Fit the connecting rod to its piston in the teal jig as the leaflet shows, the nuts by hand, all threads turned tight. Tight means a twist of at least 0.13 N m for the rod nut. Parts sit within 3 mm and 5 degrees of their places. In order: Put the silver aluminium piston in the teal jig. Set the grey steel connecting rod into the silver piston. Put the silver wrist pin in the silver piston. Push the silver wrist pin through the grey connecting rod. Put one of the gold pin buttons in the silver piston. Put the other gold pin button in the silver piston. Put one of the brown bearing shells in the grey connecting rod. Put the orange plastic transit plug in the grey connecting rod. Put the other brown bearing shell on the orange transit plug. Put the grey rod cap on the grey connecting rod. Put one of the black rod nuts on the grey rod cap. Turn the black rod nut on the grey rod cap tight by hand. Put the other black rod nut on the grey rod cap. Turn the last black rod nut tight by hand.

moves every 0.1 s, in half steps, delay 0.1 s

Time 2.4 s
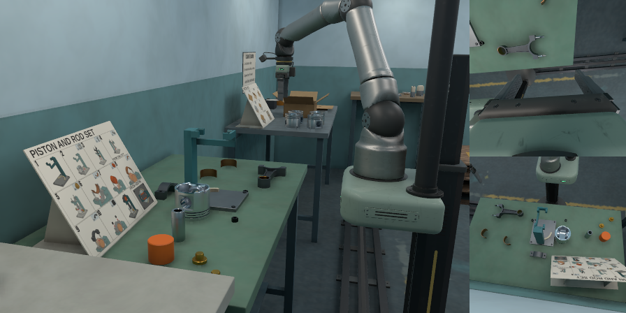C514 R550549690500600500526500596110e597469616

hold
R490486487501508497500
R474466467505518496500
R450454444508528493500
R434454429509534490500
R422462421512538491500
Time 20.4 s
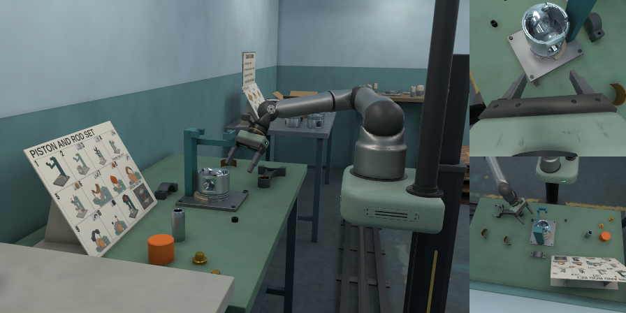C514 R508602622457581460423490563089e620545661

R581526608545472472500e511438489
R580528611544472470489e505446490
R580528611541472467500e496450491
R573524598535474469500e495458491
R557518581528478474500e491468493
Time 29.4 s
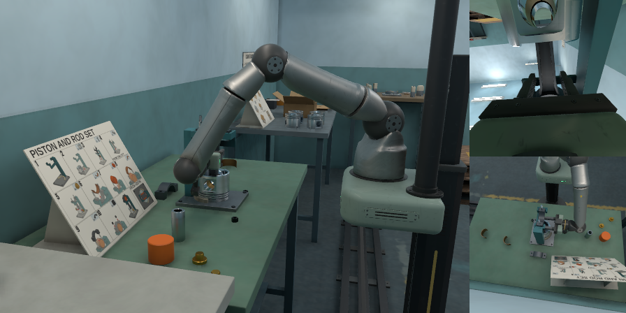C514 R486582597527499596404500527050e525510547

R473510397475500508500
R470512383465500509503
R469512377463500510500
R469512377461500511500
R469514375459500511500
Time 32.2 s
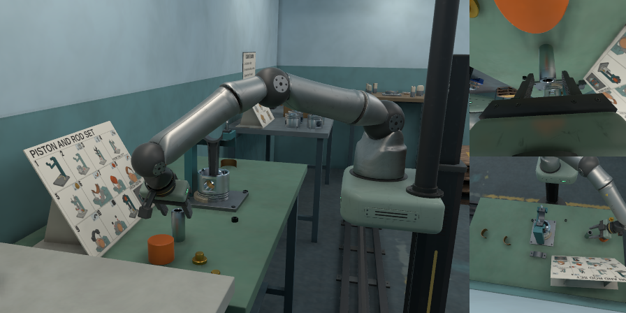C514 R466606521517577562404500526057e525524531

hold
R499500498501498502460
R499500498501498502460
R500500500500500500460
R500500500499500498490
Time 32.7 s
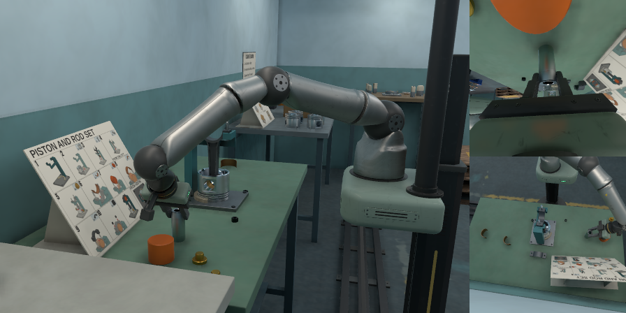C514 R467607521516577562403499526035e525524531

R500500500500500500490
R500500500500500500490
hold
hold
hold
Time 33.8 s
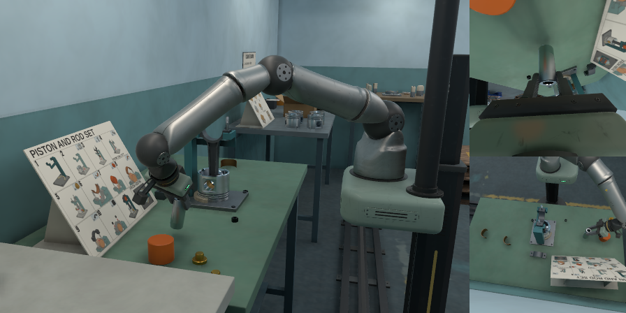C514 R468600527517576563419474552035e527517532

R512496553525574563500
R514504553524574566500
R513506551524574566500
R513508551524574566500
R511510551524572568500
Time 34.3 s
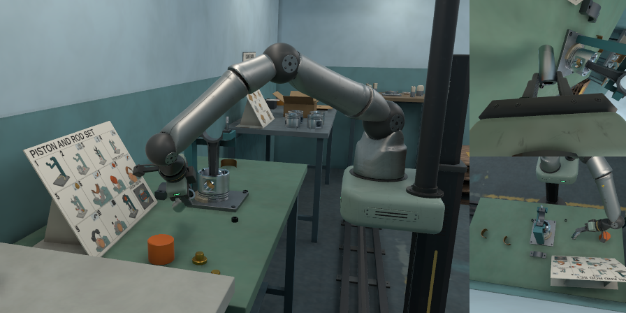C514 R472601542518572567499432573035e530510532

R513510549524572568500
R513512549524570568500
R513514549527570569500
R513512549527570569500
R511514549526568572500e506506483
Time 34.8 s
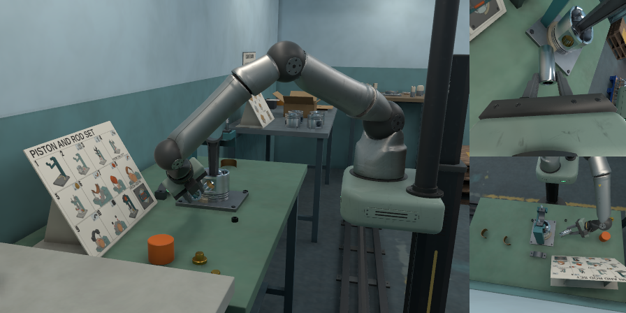C514 R475605556520568571580447528035e533509528

R513512549525564570500e506506483
R510508541523554560500
R508506531519544548500
R505502518513524527500
hold
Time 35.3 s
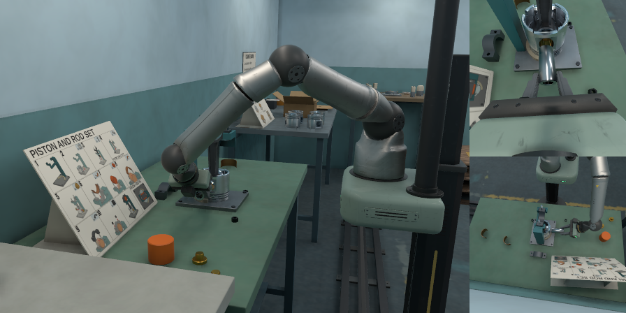C514 R478608567521565573597499474035e534511523

R500498500
hold
R501498502502500499500
R504498509506500498500
R507498519512500498500
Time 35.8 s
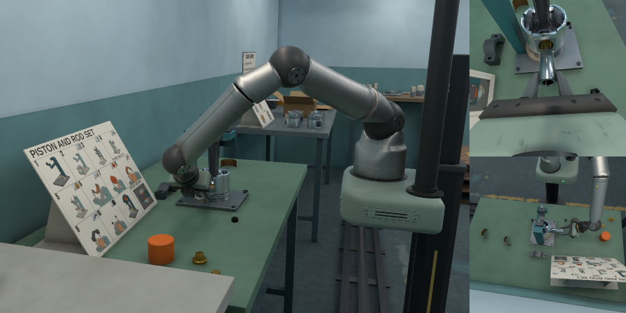C514 R478608568520564574596500473035e534511522

R509498522
R508498525504500499500
R509496535
R511500545
R514502548
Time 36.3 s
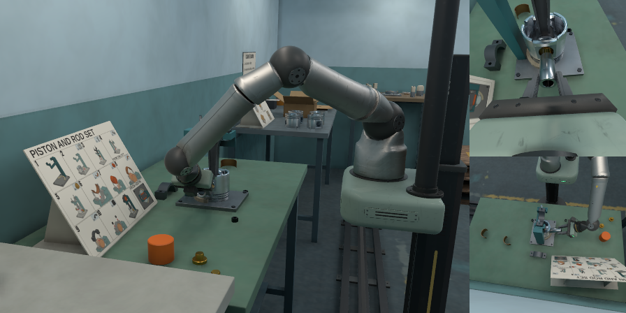C514 R479607571520561577597501474035e535511522

R515506556
R517508560
R515508556
R514508546
hold
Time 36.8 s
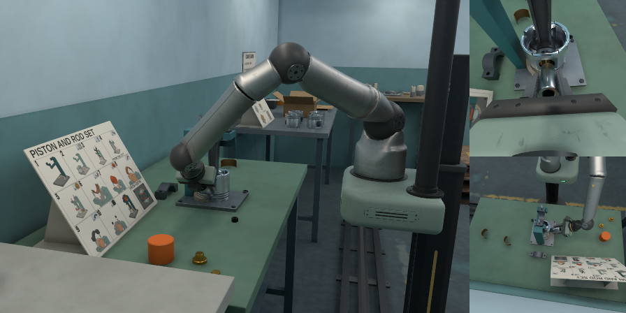C514 R481607579520561577597501474035e535509524

hold
hold
R506510521513502495500
R505510519523502493500
R505512517527500492500
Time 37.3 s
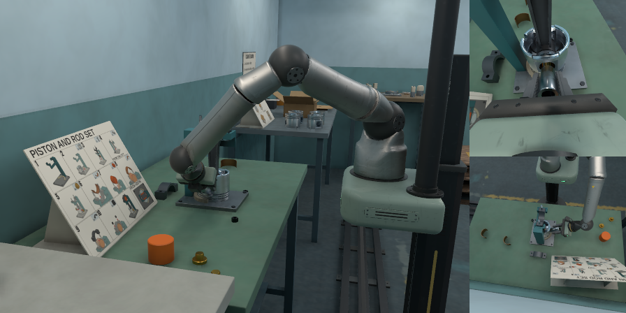C514 R481607580521556580597501474035e534511523

R505510518527502492500
R505510519527502492500
R505508519529500491500
R505506519527502492500
R505506518528502494500
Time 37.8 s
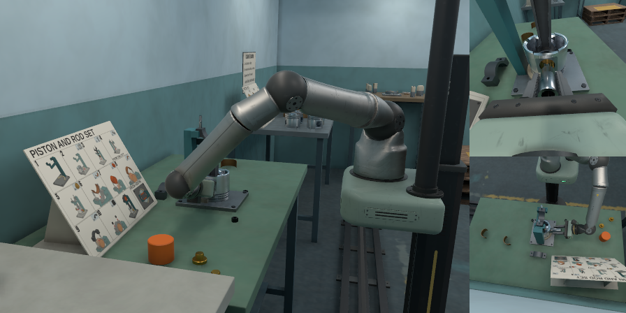C514 R481608579524533591597500474035e533526516

R504504516525502492500
R502502510521502494500
R499504496521502494500
R497504486
R496508484
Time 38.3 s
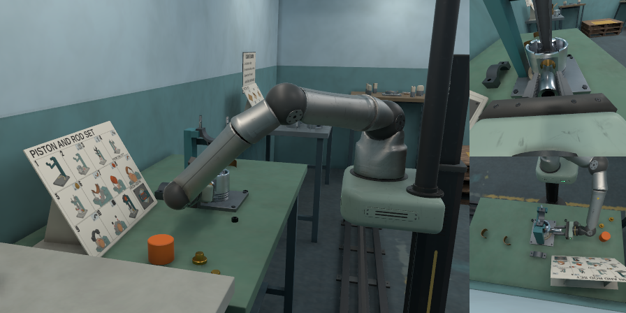C514 R481608579524524594597500475035e532533514

hold
R499510487
hold
R498510484516502496500
R490512463500502500500
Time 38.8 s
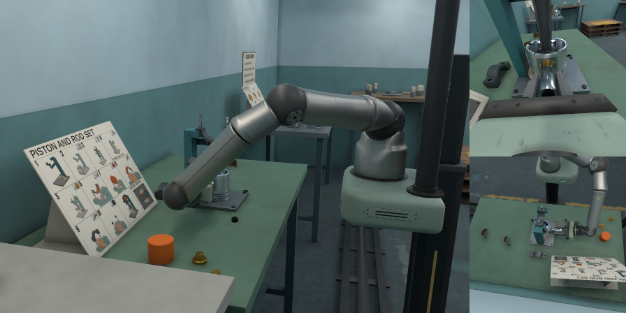C514 R480608578525524594597500475035e532533513

R484510437483502505500
R483502427463502510500e506444515
R480494422446500517500
R479492418442500516500
R479490414441500514500
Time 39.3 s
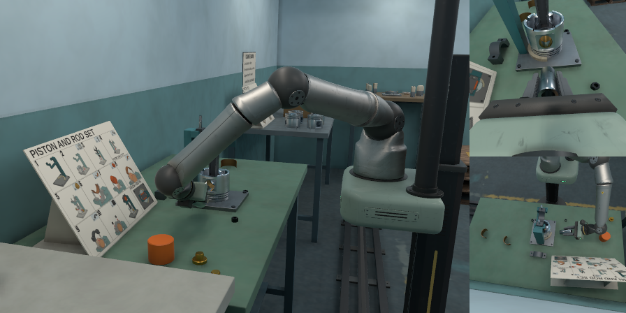C514 R476609560522554581596501474035e533523516

R479488412442500516500
R479490412442502516500
R480494409442500516500
R478498410442500516500
R479510414444500515500
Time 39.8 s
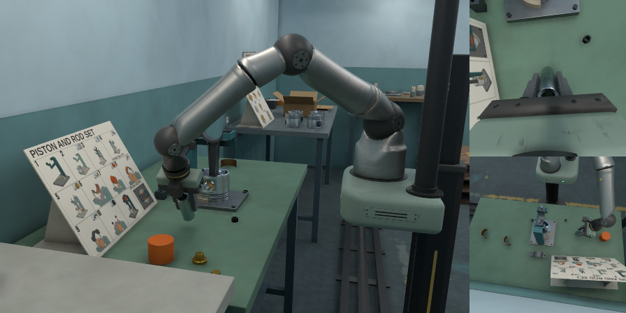C514 R470608535511591540596500473035e537504525

R481522424447500514500
R489526449463500510500
R494526474479500506500
R496528489488500502500
R499526496
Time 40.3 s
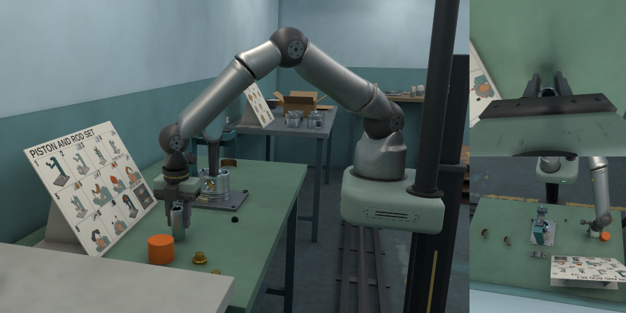C514 R467615521502600506596500473035e535500535

R500514500
R502516499500500500518
hold
hold
hold
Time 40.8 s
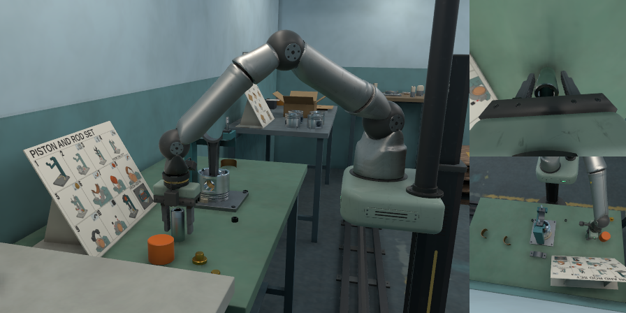C514 R467618520502600505596499473053e533502536

hold
hold
hold
R501494502
R500472506494500502500
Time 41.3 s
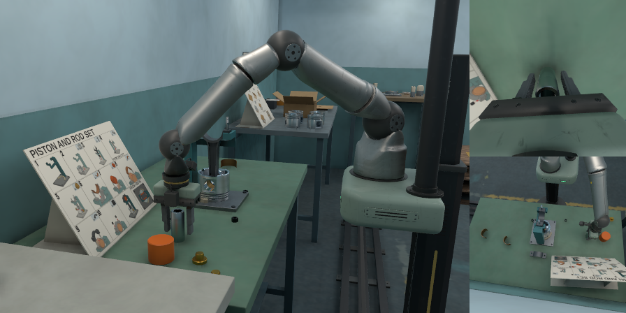C514 R467618520502600505596499473053e533502535

R502448512487500505500
R506438521481500507500
R506440528477500507503
R506450526462500508500
R505464519449500511500
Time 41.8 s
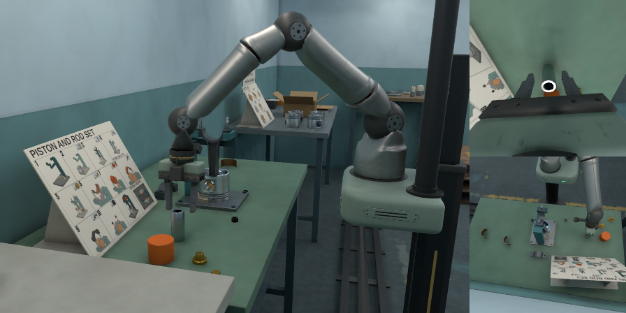C514 R468604525496599488596500474056e538490546

R505472518444500515500e505482646
R502478512446500515500e503504651
R497490497451500513500
R493504483461500511503
R496506484477500507500
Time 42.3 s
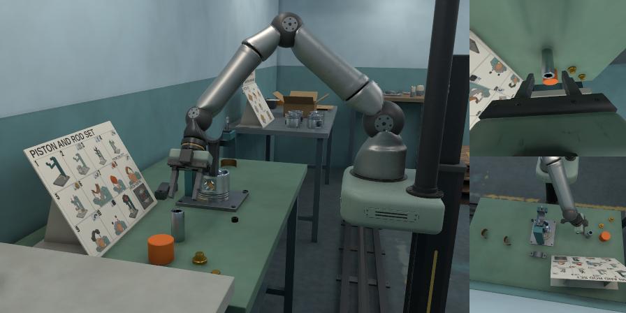C514 R468598527484581444596500473056e539488582

hold
hold
hold
hold
hold
R494518485
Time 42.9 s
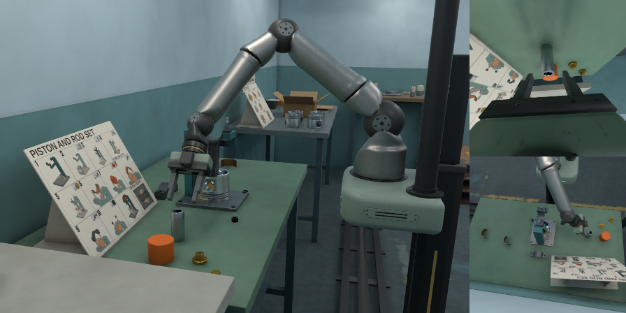C514 R468599526483577438596500473059e538492590

R490534469
R491540465499498498500
R491532471
R495520482
hold
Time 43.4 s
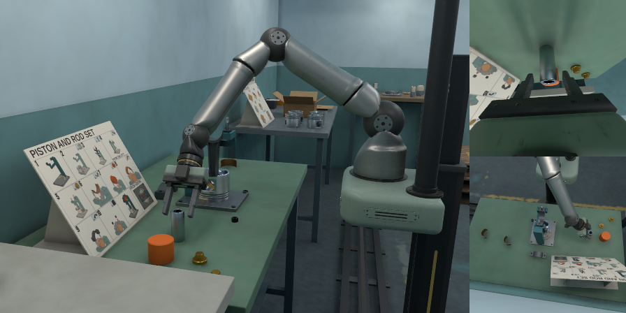C514 R466607519484577438597499474059e532498586

hold
R500500500500500500460
R500500500500500500460
R500500500500500500460
R500498500500500500490
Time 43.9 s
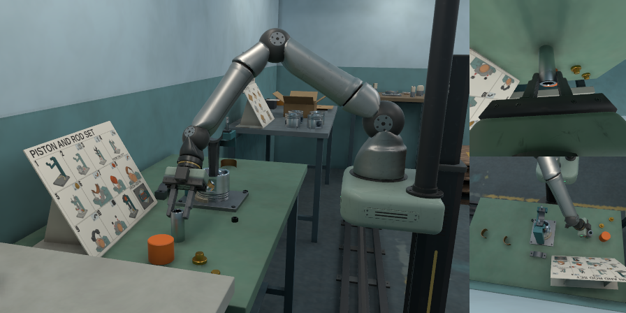C514 R466607519484577438597499474034e532499586

R500498500500500500490
R500498500500500500490
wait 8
R500474506506500500500
R504454516516500496500
R511464534533500491500
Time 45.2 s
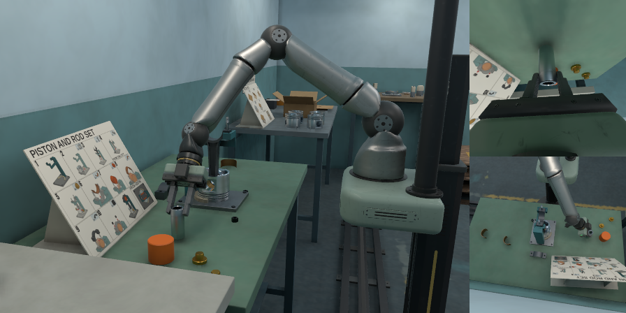C514 R466604520485579441597500474035e533496584

R512484553549500487500
R514494563556502485500
R515502567556502485500
R513510568556500485500
R516512569558500484500
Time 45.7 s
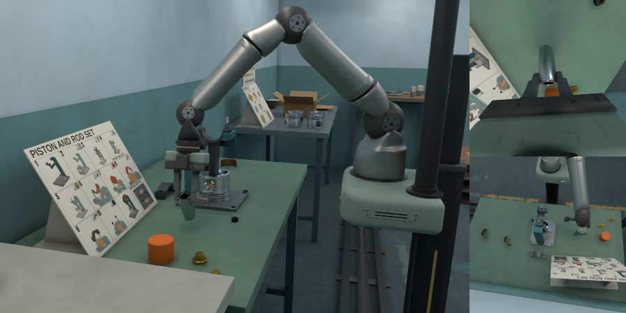C514 R470602535497599484596499474035e540485559

R515512567559500486500
R515514567559500486500
R515514565558500484500
R515512565558500484500
R515510565559500486500
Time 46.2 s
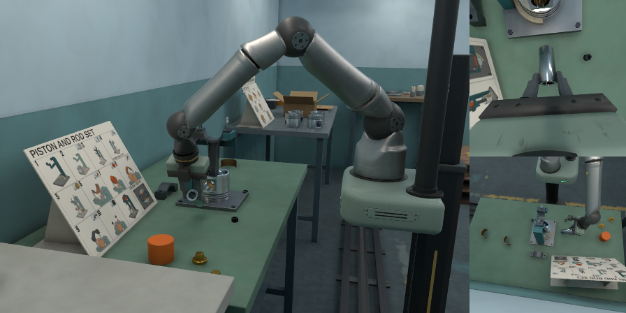C514 R474605551510594532596499473035e539494537

R514508563557500486500
R512506553549500487500
R510504543541500489500e486554469
R508500525526500494500
R503500507508500499500
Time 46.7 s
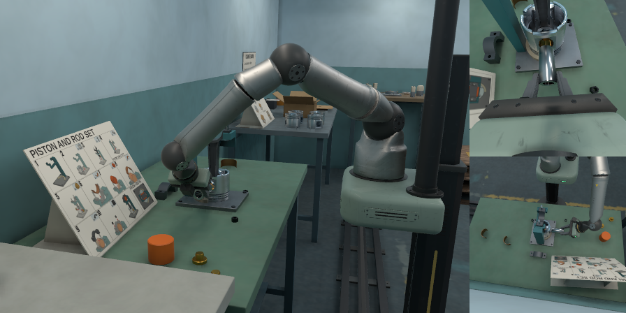C514 R477608567520567571596500473035e535510523

hold
hold
R500498500502500499500
hold
R502498506
R506500515504500499500
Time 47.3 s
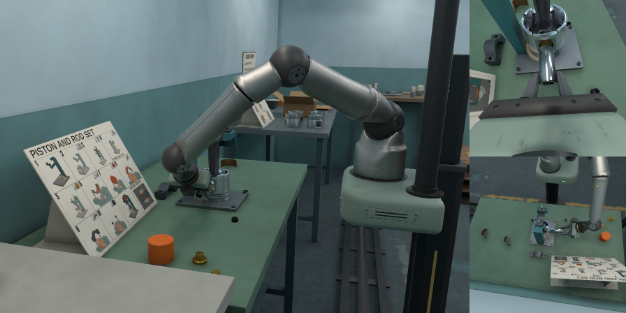C514 R477608567520565574596500473035e535511522

R509500522
R509500522504500499500
R508496525
R507498529
R507498529
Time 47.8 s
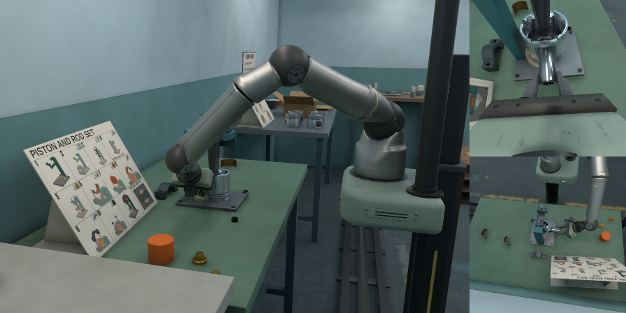C514 R479608573521563575596500473035e534511523

R509498529
R510496531
R508496531
R507498523
R504498509
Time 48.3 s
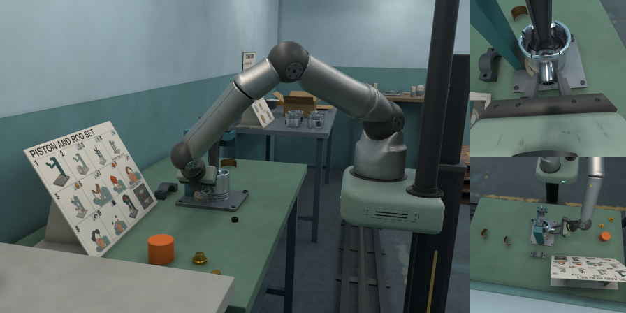C514 R482608582521563575596500473035e534509526

hold
hold
R500500500500500500511
hold
hold
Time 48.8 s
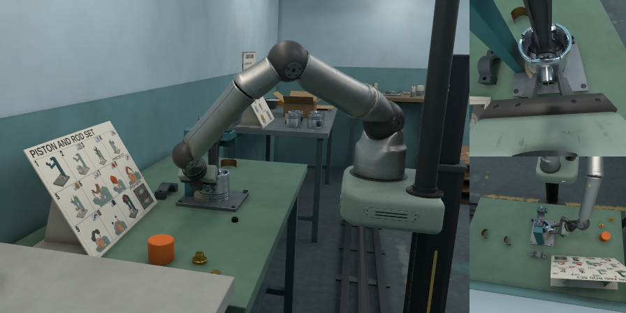C514 R482608583521563575596500473037e534508526

hold
R498500490
R494500474
R491500465
R489500466
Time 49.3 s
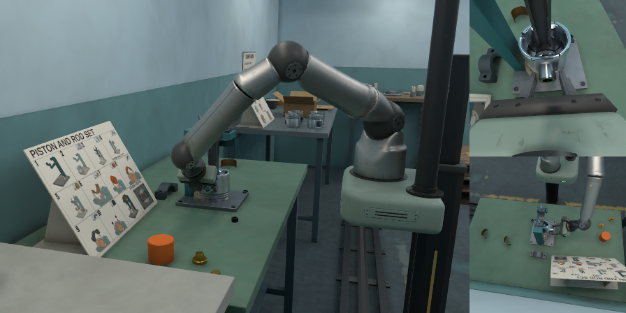C514 R482608580521563575596500473046e534509525

R492500475
R497500486
hold
hold
R501502502499500498463
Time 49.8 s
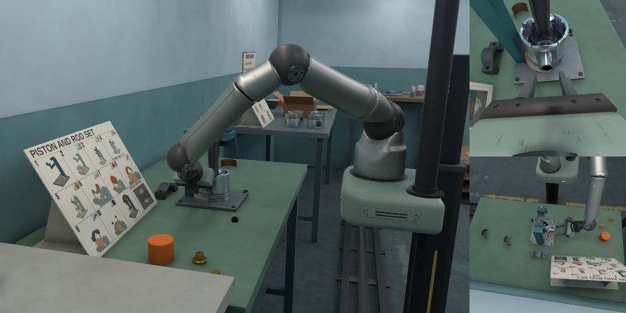C514 R480608575521563575596500473046e535510523

hold
R500500500500500500500
hold
R501500508
R504500522
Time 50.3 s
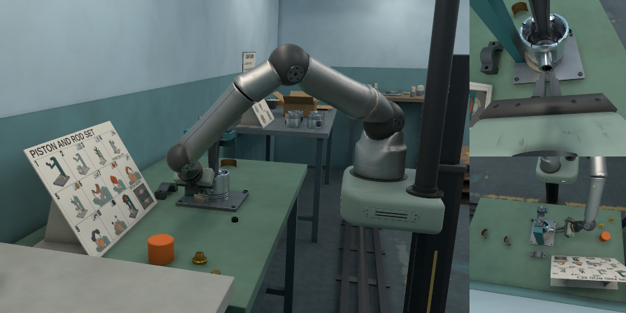C514 R480608575521563575596500473008e534510523

R508500531
R509500533
R509500533
R509500533
R508498525
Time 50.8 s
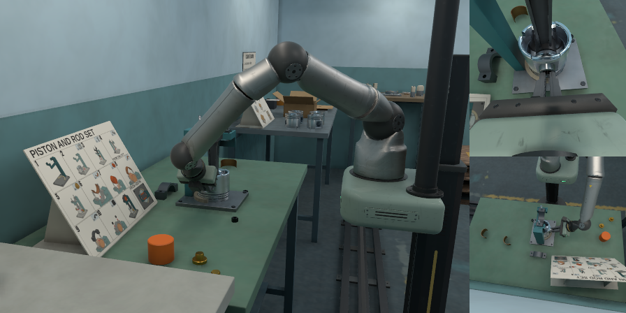C514 R482608582521563575596500473008e534509526

R504500511
hold
hold
R495492470500496500500
R490484435498492501500
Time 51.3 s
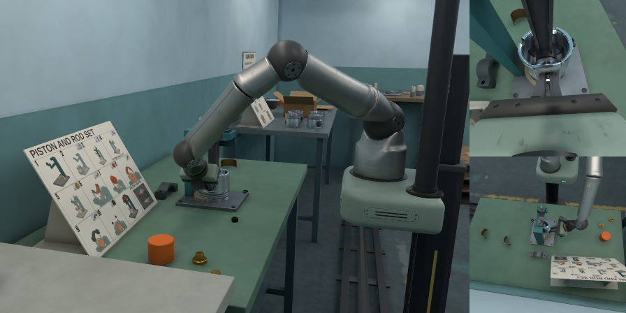C514 R483608586521563575596500473007e534508527

R491480405496486501500
R497478392494478502507
R503478385494474502500e546470463
R504482385496474500513e543476466
R504484383497474499500
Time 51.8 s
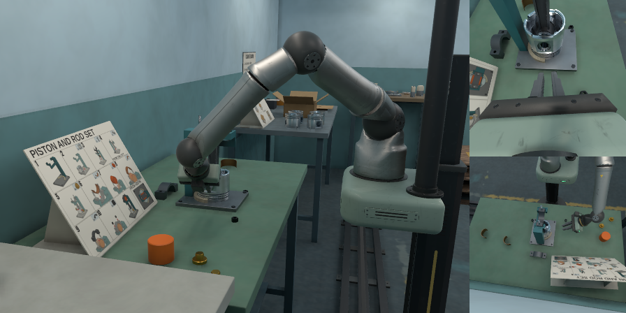C514 R481603560508566575599500489015e543502517

R506486382498474501508
R506490384498474501500
R506496384500474500508
R507502381501474502500
R508506383503474501508
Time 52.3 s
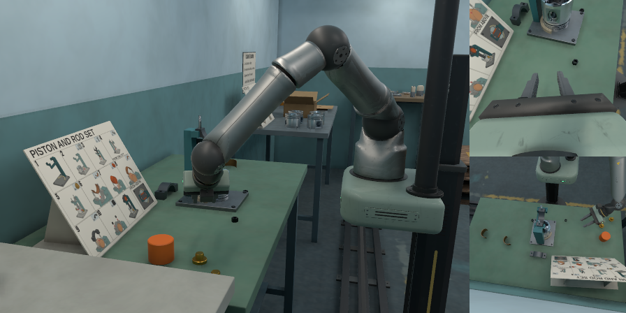C514 R483599527489567573599500515038e555501506

R509514385503474501500
R507524386505474502500
R507538392505474502500
R507552403505476502500
R503554426505480502500
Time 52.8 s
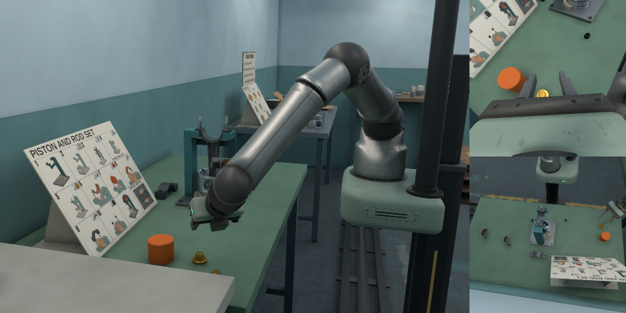C514 R485605495470564570592501539046e562511494

R502548450505484502500
R499528477503490501500
hold
hold
hold
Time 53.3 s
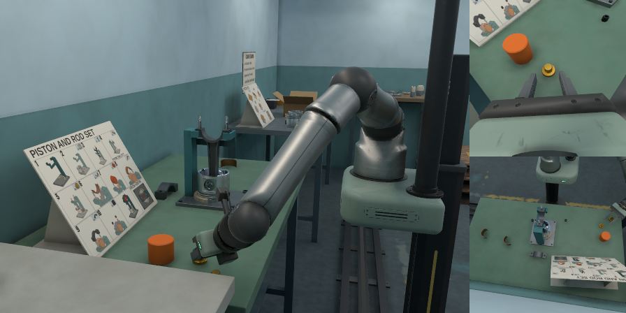C514 R486615483460562568586500550046e564522487

hold
R501500502
R497508510
R489520521502502499500
R483528533
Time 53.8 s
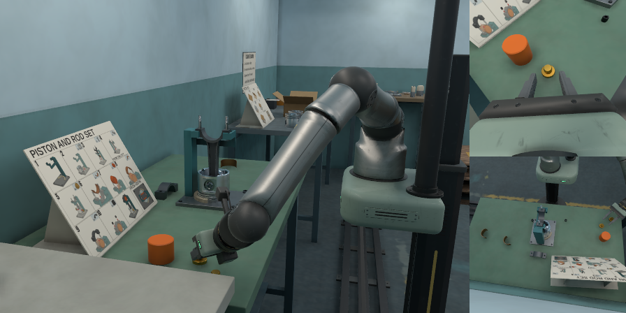C514 R486615483460562568587500550046e564522488

R483530533
R488520524
R494510511
hold
hold
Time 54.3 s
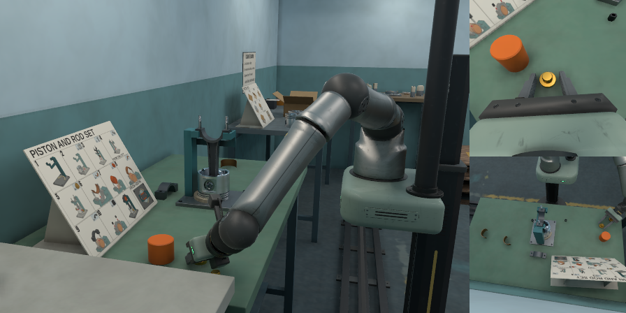C514 R482621491461561569587500549046e561525488

R500500500500500500460
R500500500500500500460
R500500500500500500466
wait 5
R499502498
hold
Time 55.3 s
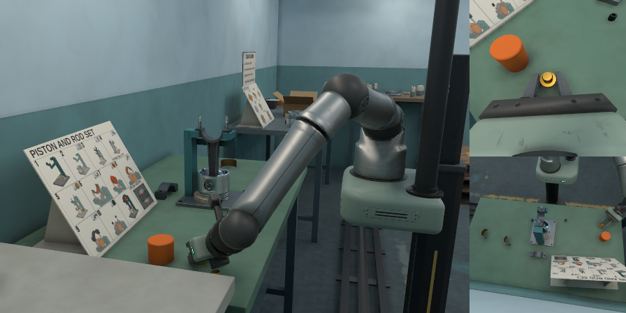C514 R482621491461561569587500549033e561525488

hold
R503470503489500494500e493450522
R505436507477500485500
R505416519462500474500
R509416529450500466500
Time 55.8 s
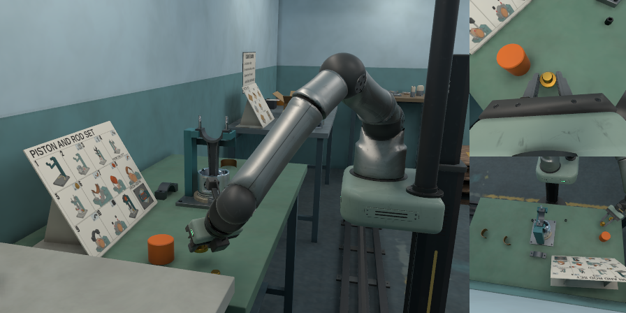C514 R482614491464568564587499549033e560515493

R511416545444500462500
R513422555442498462500
R513438568442498462500
R516458580442498462500
R516490586440498461500
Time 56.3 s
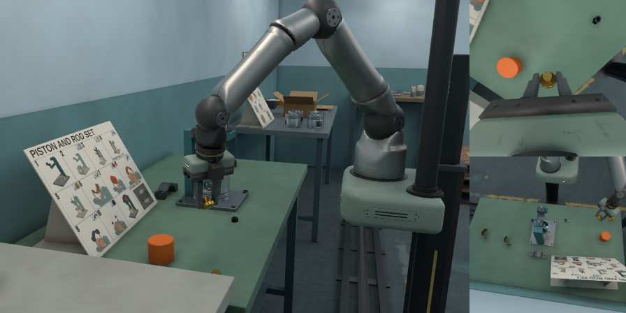C514 R486592507496599514585496553034e553483530

R518520585440498461500
R516548573441498463500
R514570559441500463500
R510584543439500466500
R510586531442500467500
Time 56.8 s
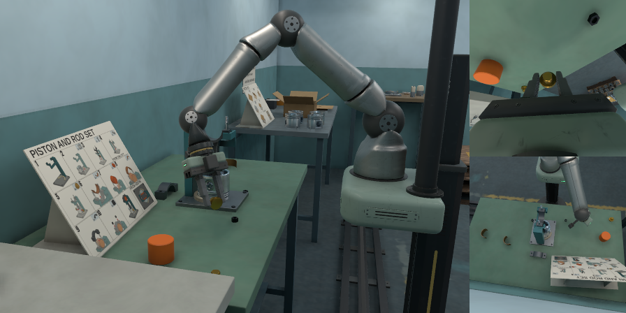C514 R491603526530587460583497556034e538487568

R507572519456500474500
R503554507472500483500
R503540501486500492500
R501532502
R503518501
